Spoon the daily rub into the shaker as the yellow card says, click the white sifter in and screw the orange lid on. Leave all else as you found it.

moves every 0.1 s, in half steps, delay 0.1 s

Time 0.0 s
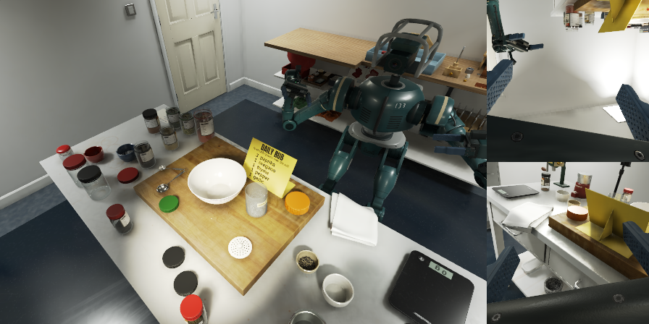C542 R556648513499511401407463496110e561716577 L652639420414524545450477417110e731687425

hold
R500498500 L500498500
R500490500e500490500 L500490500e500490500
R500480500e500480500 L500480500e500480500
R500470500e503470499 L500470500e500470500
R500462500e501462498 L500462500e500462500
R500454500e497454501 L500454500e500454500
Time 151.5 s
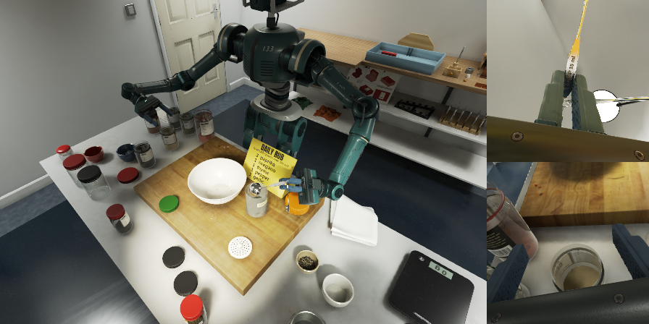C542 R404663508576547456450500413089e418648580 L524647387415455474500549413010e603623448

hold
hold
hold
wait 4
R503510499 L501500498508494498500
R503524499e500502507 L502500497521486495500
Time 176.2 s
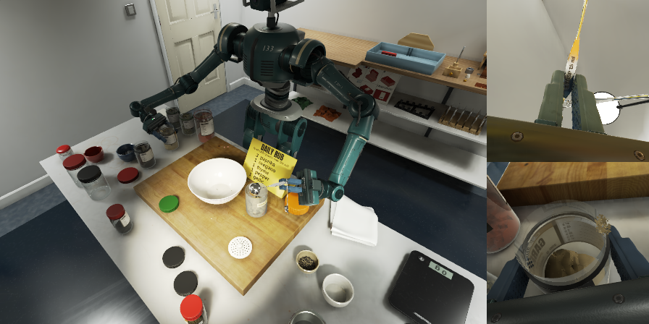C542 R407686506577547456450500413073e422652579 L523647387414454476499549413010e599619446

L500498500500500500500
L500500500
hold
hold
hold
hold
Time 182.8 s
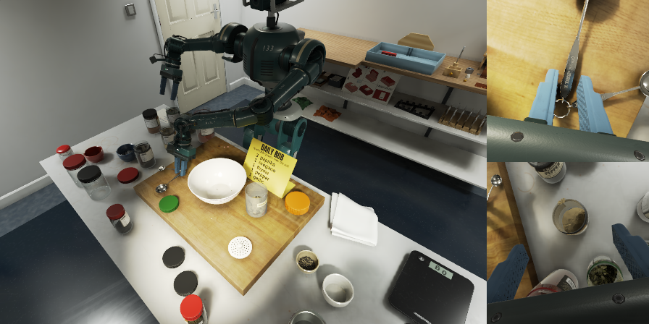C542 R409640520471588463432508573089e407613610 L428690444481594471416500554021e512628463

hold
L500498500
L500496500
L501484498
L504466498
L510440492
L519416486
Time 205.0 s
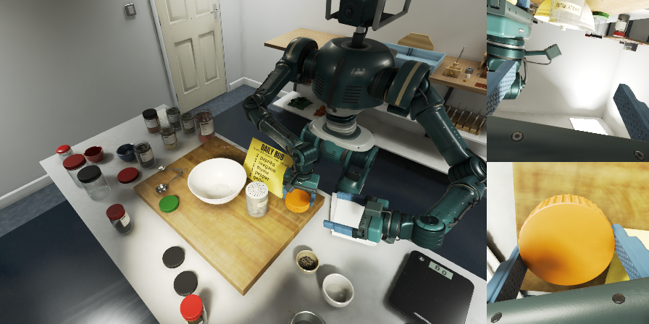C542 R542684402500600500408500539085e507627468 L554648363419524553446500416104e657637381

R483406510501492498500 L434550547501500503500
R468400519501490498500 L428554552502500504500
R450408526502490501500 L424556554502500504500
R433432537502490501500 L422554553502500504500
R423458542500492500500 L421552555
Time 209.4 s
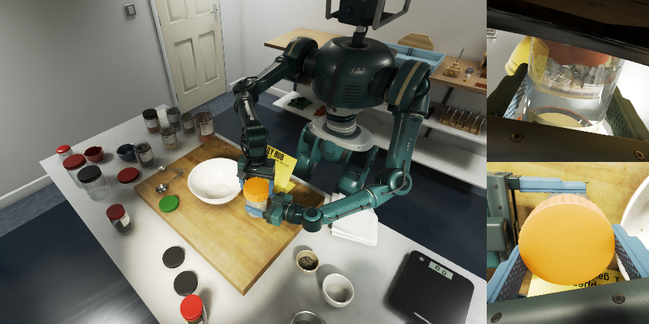C542 R505665398500600500405500530085e498614472 L502680400417516554445500416075e616659397

R498506499500574500500
R498506499500594500500
R497506501500604500500e499506502
R497506501500606500500
R497506501500608500500
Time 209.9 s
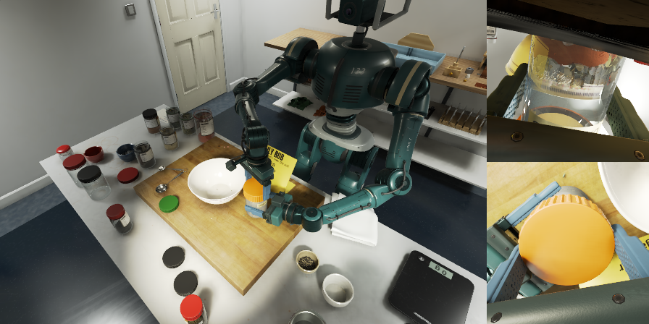C542 R506665397500600500451500587085e498616472 L501680400417516554445500416075e616659396

R496506502500610500500
R496506502501610498500e500504500
R496506502501608498500
R495506504503608499500
R497506505503610499500 L501500498
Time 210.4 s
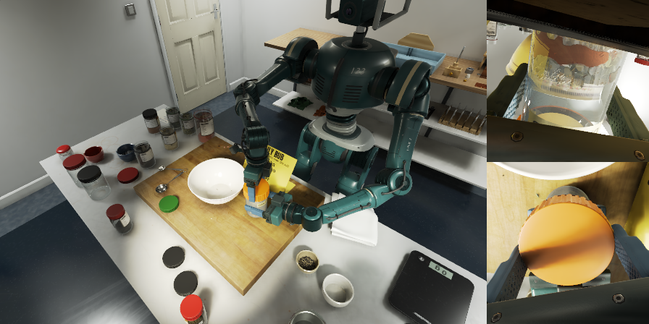C542 R505665397500600499546501589085e499617472 L501680400418516554445499416075e616659396

R497506505501610498500
R497504505501608498500
R498504503501608498500e500506500
R499504504503608499500
R499504504501608498500
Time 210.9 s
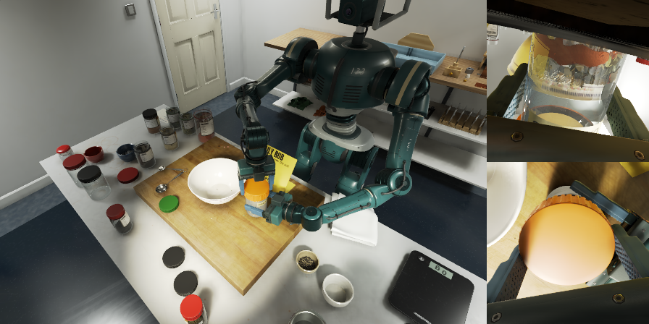C542 R505666397500600499599500510085e500619472 L501680401418516554445499417075e616659396

R501504506501608498500
R502504504501608498500
R502504504501608498500e503510499
R503504502501608498500
R503504502501608498500
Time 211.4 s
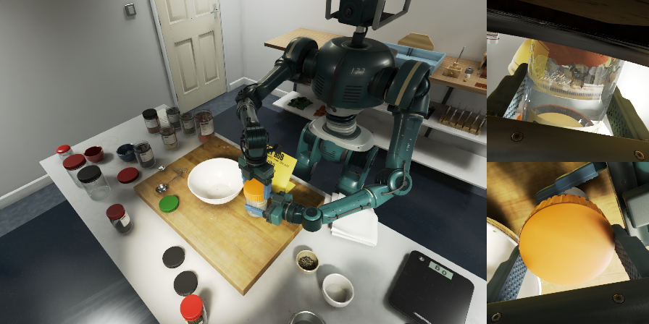C542 R504666397499600500564500423085e501622472 L502680401418515555445499417075e616659397

R503502502501608498500
R504502501501608498500e504510501
R504502501500608500500
R504502501500606500500
R504502501500598500500
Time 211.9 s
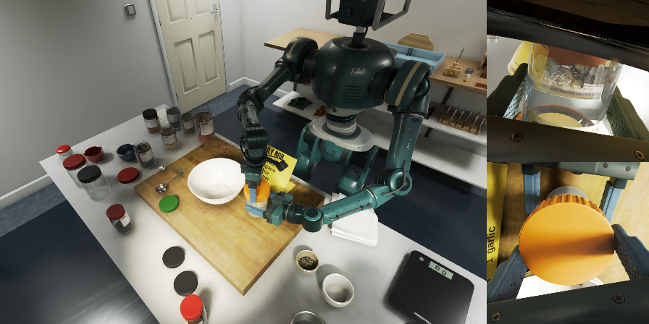C542 R505666397500600500471500404085e502624471 L502680400417515554445500417075e616659397

R504502501500586500500e503506499
R503502499500560500500
R503502499500536500500
hold
R503500499500506500500
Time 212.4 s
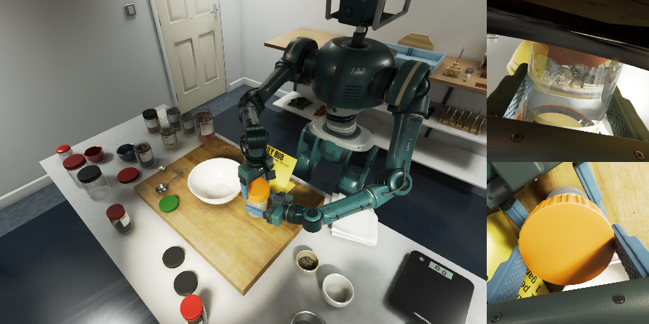C542 R505666398500600500424500436085e503626471 L502680400417515554445500416075e616659397

hold
hold
R503500499500500500515
hold
hold
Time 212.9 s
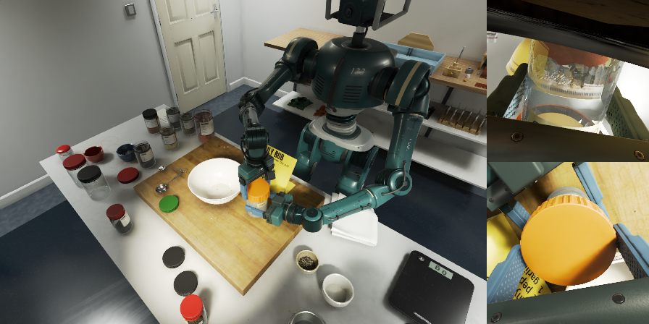C542 R505666398500600500423500436095e503627471 L502680400417516554445500416075e616659396

hold
R500500500500498500500
R500500500500494500500
R498500499500488500500
R498500499500468500500
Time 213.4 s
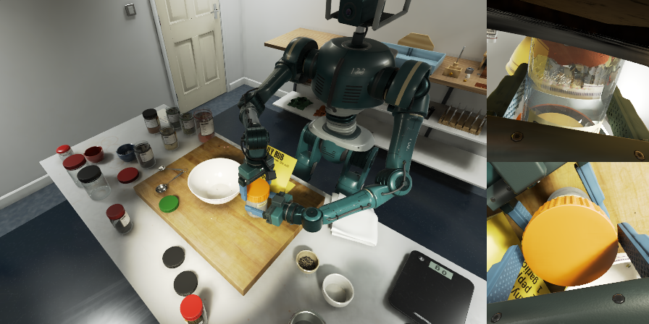C542 R505666398500600500425500434100e503627471 L502680400417516554445500416075e616659396

R500500500500444500500
R500500500500422500500
R500500500500406500500
R500500500500398500500
R500500500498400499500
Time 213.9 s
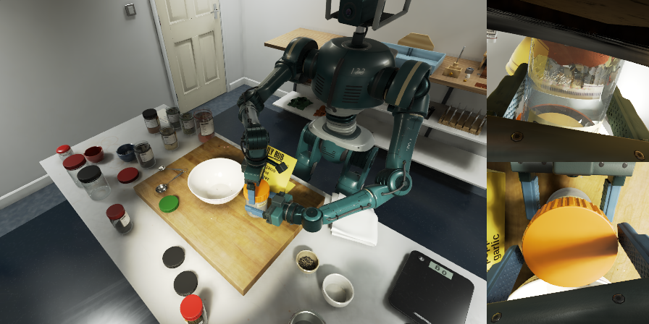C542 R505666397500600500480500402100e502625471 L502680400417516554445500416075e616659396

R500500500498414499500e491486503
R499500502500430500500
R500498500500456500500
R500500500500478500500
hold
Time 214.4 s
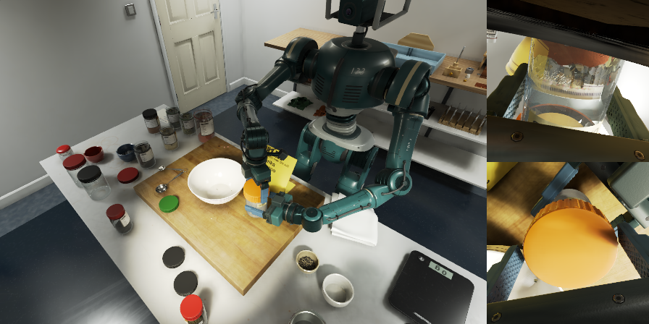C542 R505666398500600500542500409100e501623472 L502680400417516554445500416075e616659396

hold
hold
R500500500500500500460
R500500500500500500460
R500500500500500500460
R500500500500500500460
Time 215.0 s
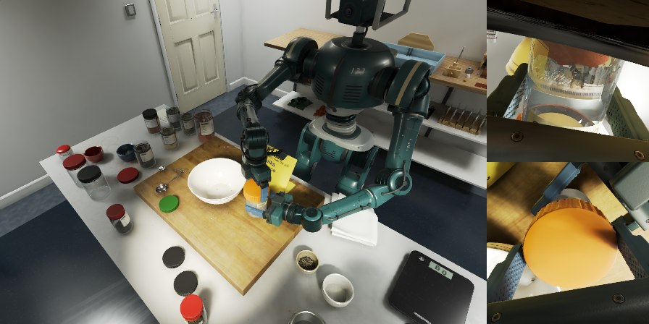C542 R505666397500600500543500410088e501623472 L502680400417516554445500416075e616659396

R499500502500500500490
R499500502502500501490
R499500502502500501490
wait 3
R499500502500502500500
R499500502500506500500
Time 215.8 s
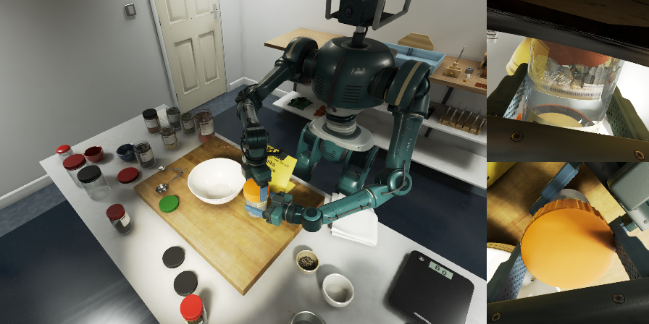C542 R505666397500600500543500410085e501622472 L501680400417516554445500416075e616659397

R499500502500518500500
R499500502502536501500
R500500500503556499500
R499500502501572498500
R501500503500580500500
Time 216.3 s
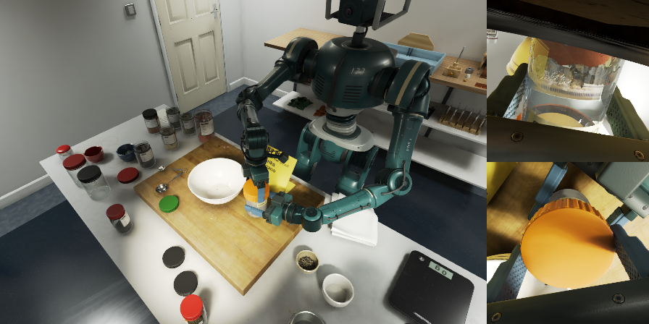C542 R505666397500600500520500402085e501623471 L501680400418516554445500416075e616659397

R501500503500584500500
R501500503503582499500
R499500502501580498500e501502498
R499500502501568498500
R499500502501552498500
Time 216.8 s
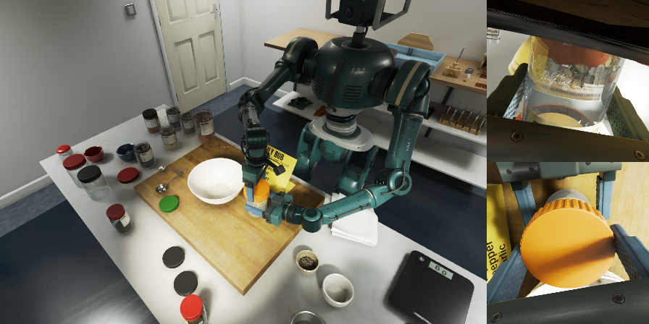C542 R505666397500600500450500413085e502626471 L502680401418516556444500417075e615659396

R500500500501534498500
hold
hold
hold
R501500498500514500519 L495500497499486502528
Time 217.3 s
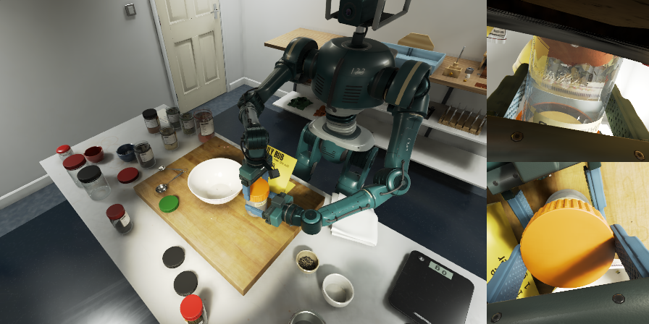C542 R505666398500600500435500424085e503626471 L502680401421516559441501420074e614658396

hold
L497502498
hold
hold
hold
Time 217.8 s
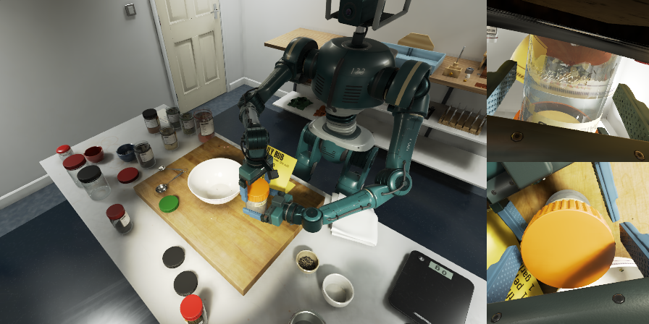C542 R505666397500600500430500428104e503626471 L502680400417515554445500416102e616659396

hold
hold
R500496500
R501482503 L504500498
R501466503 L513496492
R500440510 L532490478
